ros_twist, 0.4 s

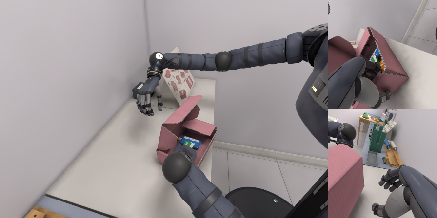R 605 -25 183, -27 30 -91, 33 92 21, 42, tips 15 18 124, 22 75 125, 4 75 125, -12 75 122, -28 78 109. L 471 103 38, 31 -19 -93, 33 94 -8, 23, tips 16 -29 123, 21 -68 126, 4 -66 125, -12 -62 122, -28 -62 109. Base. Camera 413 461 543, 25 -79 -56, -96 -28 -4

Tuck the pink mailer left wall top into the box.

right_twist: {linear: {x: -0.014, y: 0.057, z: -0.196}, angular: {x: 0.26, y: 0.02, z: 0.23}}
right_gripper: {position: 0.042}
right_thumb: {thumb_x: 0.000, thumb_y: 0.000, thumb_z: 0.000}
right_index: {index_x: 0.000, index_y: 0.000, index_z: 0.000}
right_middle: {middle_x: 0.000, middle_y: 0.000, middle_z: 0.000}
right_ring: {ring_x: 0.000, ring_y: 0.000, ring_z: 0.000}
right_little: {little_x: 0.000, little_y: 0.000, little_z: 0.000}
left_twist: {linear: {x: 0.000, y: 0.000, z: 0.000}, angular: {x: 0.00, y: 0.00, z: 0.00}}
left_gripper: {position: 0.007}
left_thumb: {thumb_x: 0.000, thumb_y: 0.000, thumb_z: 0.000}
left_index: {index_x: 0.000, index_y: 0.000, index_z: 0.000}
left_middle: {middle_x: 0.000, middle_y: 0.000, middle_z: 0.000}
left_ring: {ring_x: 0.000, ring_y: 0.000, ring_z: 0.000}
left_little: {little_x: 0.000, little_y: 0.000, little_z: 0.000}
cmd_vel: {linear: {x: 0.000, y: 0.000}, angular: {z: 0.000}}
